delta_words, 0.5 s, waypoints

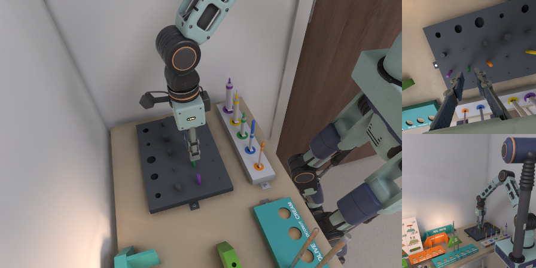R -55 528 423, 1 100 0, -27 0 96, 28. Base. Camera 608, -5 75 66, 100 6 0

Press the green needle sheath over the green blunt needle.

R left 3 down 10 near 1 tipleft 1
